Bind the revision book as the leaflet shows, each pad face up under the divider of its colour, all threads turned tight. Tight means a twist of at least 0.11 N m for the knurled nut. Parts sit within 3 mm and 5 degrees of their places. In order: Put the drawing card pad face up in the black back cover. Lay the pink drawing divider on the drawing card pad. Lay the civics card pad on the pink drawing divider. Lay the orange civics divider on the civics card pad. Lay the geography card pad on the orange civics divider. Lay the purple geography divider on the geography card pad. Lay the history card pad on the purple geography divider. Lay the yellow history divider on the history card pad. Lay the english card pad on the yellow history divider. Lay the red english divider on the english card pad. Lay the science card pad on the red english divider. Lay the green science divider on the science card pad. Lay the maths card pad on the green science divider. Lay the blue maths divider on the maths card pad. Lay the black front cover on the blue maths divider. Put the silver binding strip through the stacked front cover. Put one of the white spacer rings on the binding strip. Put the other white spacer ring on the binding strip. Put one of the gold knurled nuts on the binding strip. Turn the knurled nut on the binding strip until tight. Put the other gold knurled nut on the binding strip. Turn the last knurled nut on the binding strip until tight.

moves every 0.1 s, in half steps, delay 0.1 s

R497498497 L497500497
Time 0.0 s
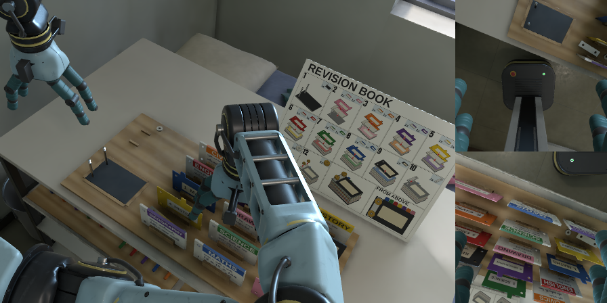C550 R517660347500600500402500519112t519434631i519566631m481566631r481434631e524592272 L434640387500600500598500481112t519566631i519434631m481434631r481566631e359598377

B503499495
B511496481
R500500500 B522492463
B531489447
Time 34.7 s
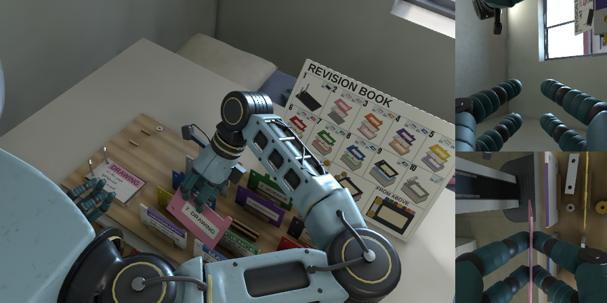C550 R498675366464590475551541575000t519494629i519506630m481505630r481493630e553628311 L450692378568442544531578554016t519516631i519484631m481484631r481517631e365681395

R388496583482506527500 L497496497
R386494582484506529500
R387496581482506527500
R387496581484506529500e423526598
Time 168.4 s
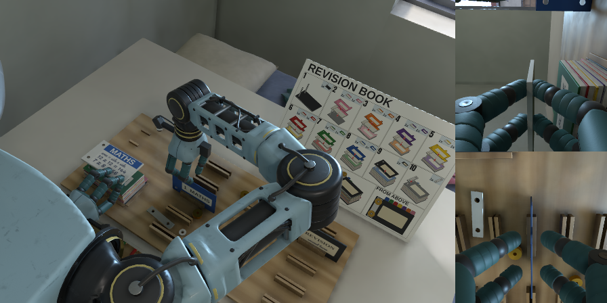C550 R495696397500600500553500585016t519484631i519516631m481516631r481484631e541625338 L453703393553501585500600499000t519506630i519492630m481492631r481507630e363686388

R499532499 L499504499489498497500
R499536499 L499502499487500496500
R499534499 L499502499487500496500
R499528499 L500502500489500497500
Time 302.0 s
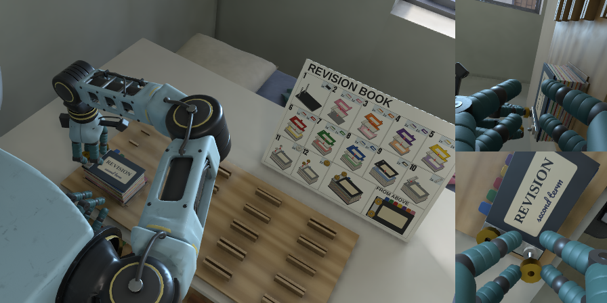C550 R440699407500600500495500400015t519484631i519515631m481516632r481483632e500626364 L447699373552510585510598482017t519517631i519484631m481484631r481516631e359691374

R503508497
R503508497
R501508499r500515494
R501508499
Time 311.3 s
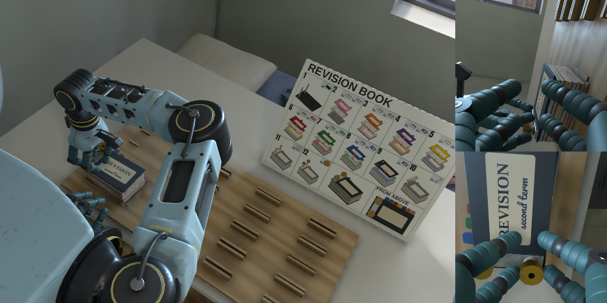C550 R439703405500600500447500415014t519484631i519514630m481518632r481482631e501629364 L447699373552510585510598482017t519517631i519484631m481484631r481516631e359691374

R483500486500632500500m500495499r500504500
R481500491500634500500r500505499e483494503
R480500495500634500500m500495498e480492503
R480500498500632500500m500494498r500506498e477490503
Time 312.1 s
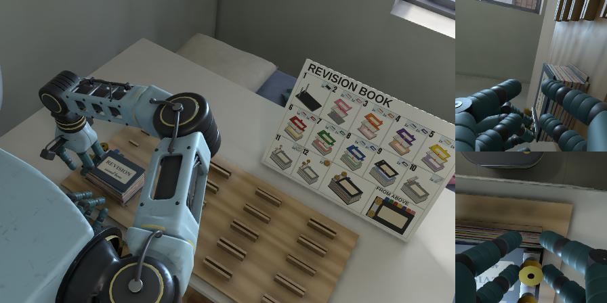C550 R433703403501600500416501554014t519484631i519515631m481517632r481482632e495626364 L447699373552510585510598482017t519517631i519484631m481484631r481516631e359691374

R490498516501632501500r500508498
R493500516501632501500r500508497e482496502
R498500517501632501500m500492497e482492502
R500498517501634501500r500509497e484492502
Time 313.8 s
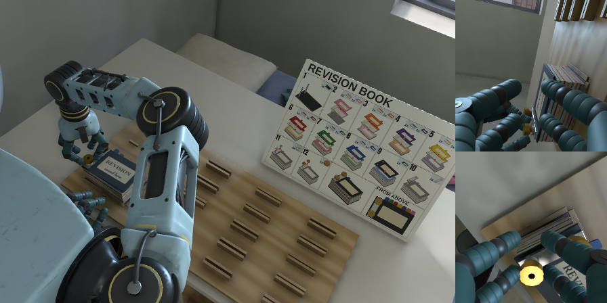C550 R433703411500600500589500546020t519481631i519518631m481518631r481483631e490624365 L447699373552510585510598482017t519517631i519484631m481484631r481516631e359691374

Ri500503500m500498497r500500498
R500498497m500498498r500500499
Rm500499499r500499500
R498498496500488500500m500499500r500498500
R496498493500466500500m500500501r500497501
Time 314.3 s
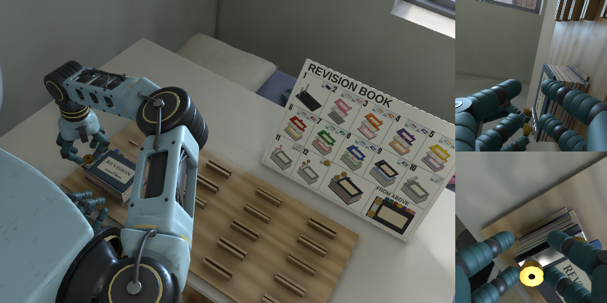C550 R433703411500600500588500547028t519478631i519522631m481519629r481481629e490624365 L447699373552510585510598482017t519517631i519484631m481484631r481516631e359691374

R493500490500434500500m500501501r500497502e497502500
R491500486500400500500m500501501r500497502e500504500
R490500482501376499500m500501501e500502500
R492498479500366500500m500502501
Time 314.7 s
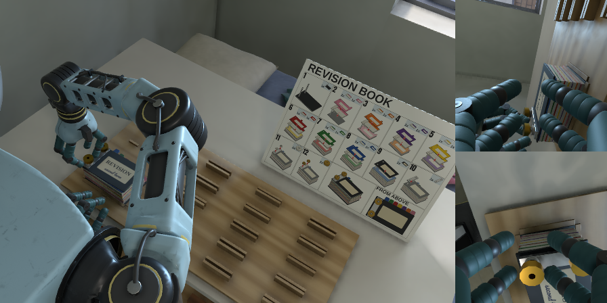C550 R432703410500600500561500579028t519478631i519522631m481520630r481478631e490624365 L447699373552510585510598482017t519517631i519484631m481484631r481516631e359691374

R495498476500362500500m500502501
R501498476500362500500
R504500476500362500500e518504498
R508500477500362500500e518500498
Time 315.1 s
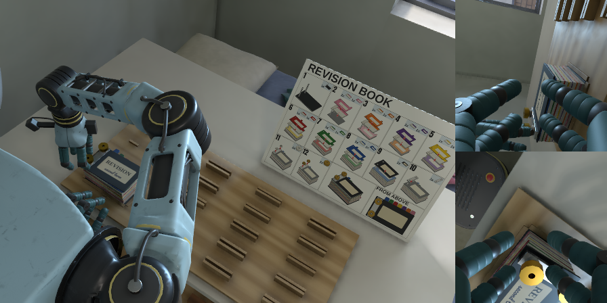C550 R431703406500600500483500598028t519477631i519522631m481522631r481477631e492626365 L447699373552510585510598482017t519517631i519484631m481484631r481516631e359691374

R514498480500362500500e521500498
R517498483499360499500e521506498
R521500487499362499500e521506498
R521500490499362499500e523508497
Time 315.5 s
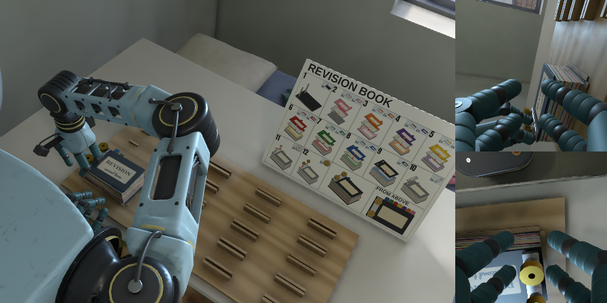C550 R433703403500600500415500553028t519477631i519522631m481522631r481477631e496626364 L447699373552510585510598482017t519517631i519484631m481484631r481516631e359691374

R523500497500362500500e518504498
R521498498500360500500e520504497
R521498504500362500500e517504497
R520498508500362500500e513510498
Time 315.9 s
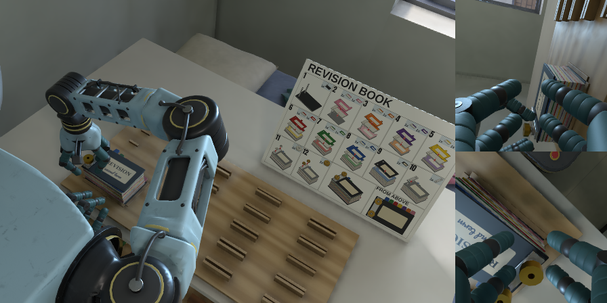C550 R437703403500600500404500473028t519477631i519522631m481522631r481477631e499627364 L447699373552510585510598482017t519517631i519484631m481484631r481516631e359691374

R516500512500362500500e506512500
R513500515500362500500e503512500
R510500515501374499500e500510500
R507498513501396499500e496506502
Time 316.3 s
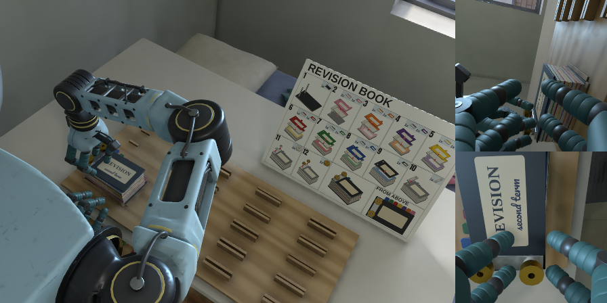C550 R440703405500600500455499411028t519477631i519522631m481522631r481477631e501629364 L447699373552510585510598482017t519517631i519484631m481484631r481516631e359691374

R503498508501428499500e497504500
R500498503500462500500e497500500
hold
hold
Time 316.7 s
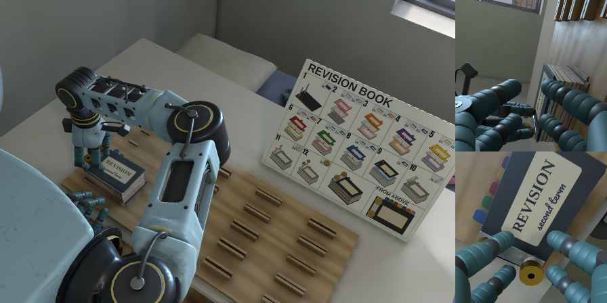C550 R440703407500600500495500400028t519477631i519522631m481522631r481477631e501629364 L447699373552510585510598482017t519517631i519484631m481484631r481516631e359691374

hold
Rt500505500i500495500m500495500r500505500
hold
Rt500505500r500505500
Rt500501500i500499500m500499500r500502500
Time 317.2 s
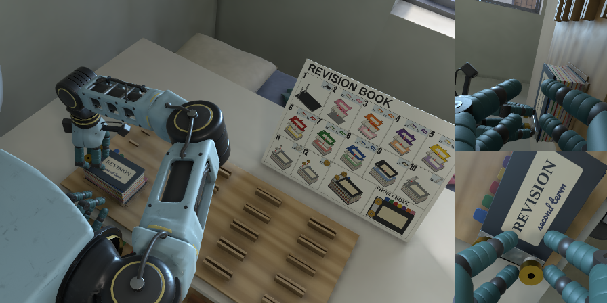C550 R440703407500600500495500400021t519482631i519519631m481519631r481481631e501629364 L447699373552510585510598482017t519517631i519484631m481484631r481516631e359691374

Rt500505498i500492497m500492497r500509497
Rt500510496i500484494m500483494r500517494
Rt500513494i500480491m500478490r500521490
Rt500509496i500486493m500480491r500520491
R501498499500502500500t500503499i500495498m500483493r500517493
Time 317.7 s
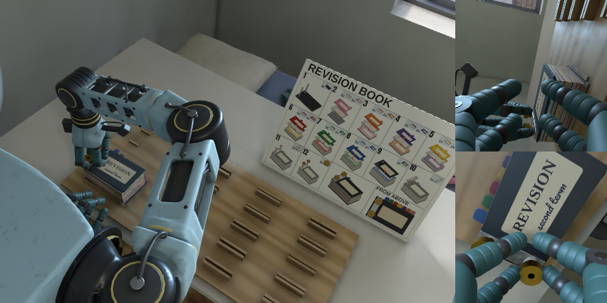C550 R440703407500600500495500400000t519491628i519506626m481516630r481483631e501629364 L447699373552510585510598482017t519517631i519484631m481484631r481516631e359691374

R500498494500522500500t500496502i500505502m500492497r500508497
R501498490500548500500t500493503i500510504m500497499r500502499
R498498484500586500500t500493504i500511505m500499501r500501501
R494498480501614499500m500498501e501488499
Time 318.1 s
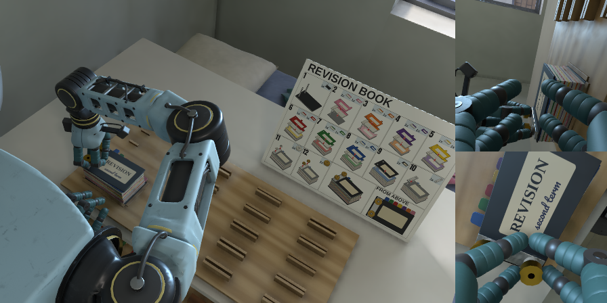C550 R440703406500600500483500401002t519489629i519507627m481517631r481483631e501629364 L447699373552510585510598482017t519517631i519484631m481484631r481516631e359691374

R488500480501630499500t500498501r500503500e499488499
R485500483500636500500m500496500r500504500e494490500
R483500486500638500500m500496499e492492500
R480500489500640500500m500495499r500505499e483494503
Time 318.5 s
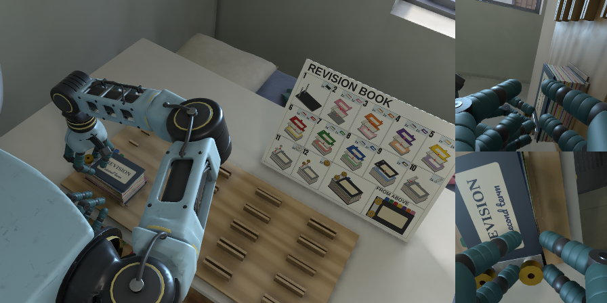C550 R438703404500600500422500437015t519484631i519515631m481518632r481482632e501628364 L447699373552510585510598482017t519517631i519484631m481484631r481516631e359691374

R479500493500640500500e480496503
R479500499501640501500m500494498r500505498e480496503
R480500503501638501500r500506498e482496502
R482500508501638501500m500494498e477498503
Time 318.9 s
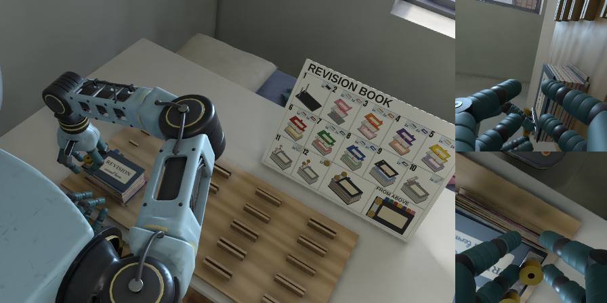C550 R435703403500600500401500516015t519484631i519516631m481518632r481482632e497627364 L447699373552510585510598482017t519517631i519484631m481484631r481516631e359691374

R485500510500638500500m500494498e475498503
R488500513500638500500m500493497r500507498e475500503
R490500516501640501500e479496502
R495500517501640501500r500507497e482498502
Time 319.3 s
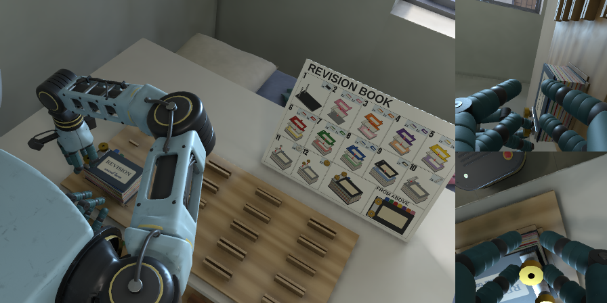C550 R432703405501600500445501584015t519484631i519516631m481518632r481483632e493626365 L447699373552510585510598482017t519517631i519484631m481484631r481516631e359691374

R499498518501640501500m500492497r500508497e486494500
R503498520501638501500
R508498518501638501500m500491497
R512498517503634500500r500508497
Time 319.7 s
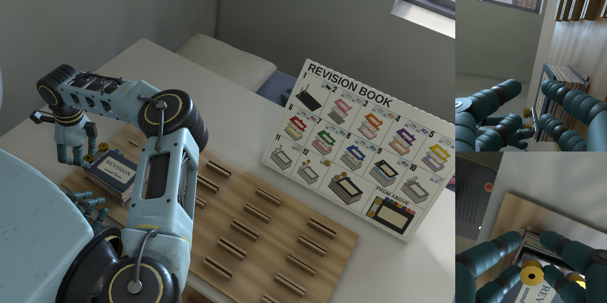C550 R431703408500600499526500597015t519484631i519516631m481518631r481483631e490625365 L447699373552510585510598482017t519517631i519484631m481484631r481516631e359691374

R512498511501616499500m500490497e496490499
R510498507501590499500r500509497
R507498501500554500500m500489497
hold
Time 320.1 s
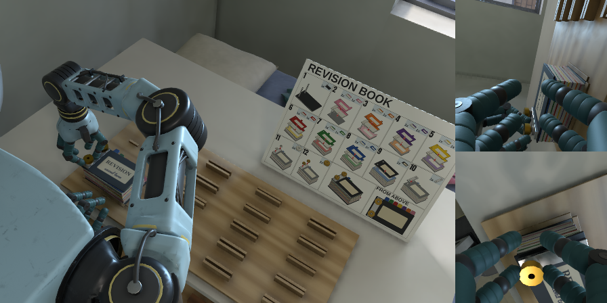C550 R433703411500600500583500555015t519484631i519516631m481517631r481483631e489624365 L447699373552510585510598482017t519517631i519484631m481484631r481516631e359691374

R501500499
Rm500488496r500510497
hold
R500498497t500494500i500507500m500495497r500504498
Rt500493500m500496497r500502498
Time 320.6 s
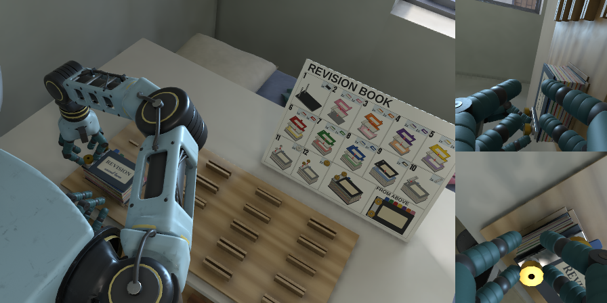C550 R433703411500600500589500546015t519484631i519516631m481517632r481483631e490624365 L447699373552510585510598482017t519517631i519484631m481484631r481516631e359691374

Rm500497497r500501498
Rm500498497r500500498
Rr500500499
Rm500499499r500499499
R500498497500496500500m500500499r500499500
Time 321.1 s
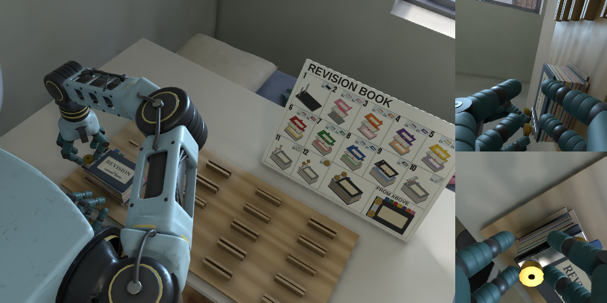C550 R433703411500600500589500546029t519477631i519522631m481518629r481482630e490624365 L447699373552510585510598482017t519517631i519484631m481484631r481516631e359691374

R497498494500478500500m500501500r500498500
R494500492500452500500r500497501
R491500486500416500500m500501501
R491500483500386500500m500502501e503506500
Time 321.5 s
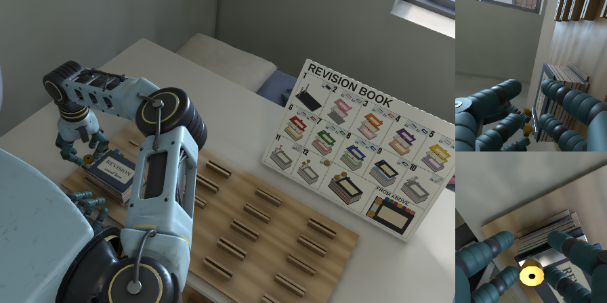C550 R433703411500600500583500556029t519477631i519522631m481520629r481480630e490625365 L447699373552510585510598482017t519517631i519484631m481484631r481516631e359691374

R491498480500368500500m500502502r500498501e503502500
R494498480500362500500e506502500
R498498476500362500500m500501501e514506500
R502498477500362500500m500501500e518504498
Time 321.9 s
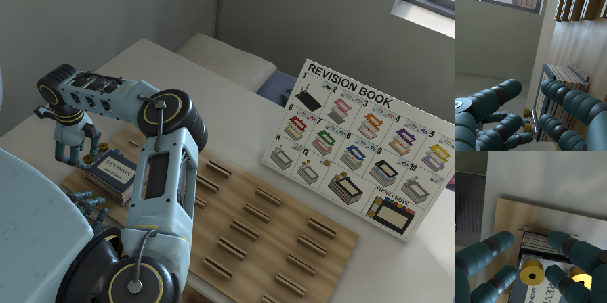C550 R431703408501600500524500597029t519477631i519522631m481522631r481478631e490625365 L447699373552510585510598482017t519517631i519484631m481484631r481516631e359691374

R508500477500362500500e521504498
R512500478499360501500e520504499
R515500481499360501500e524504498
R517498483499360499500e521506498
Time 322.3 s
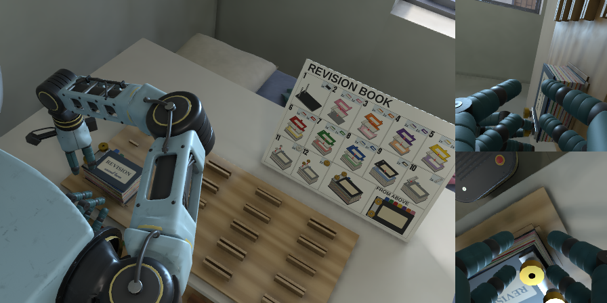C550 R432703405500600500444500583029t519477631i519522631m481523631r481477631e494626365 L447699373552510585510598482017t519517631i519484631m481484631r481516631e359691374

R520498488500362500500e521504498
R521498492500362500500
R524500498500362500500
R521500501499362499500
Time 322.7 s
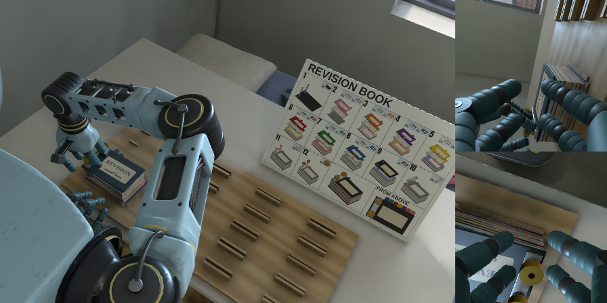C550 R435703403500600500401500513029t519477631i519522631m481523631r481477631e498627364 L447699373552510585510598482017t519517631i519484631m481484631r481516631e359691374

R521500507500362497500e510508498
R517498511500360500500e507500498
R514498514500360500500
R512498514500364500500
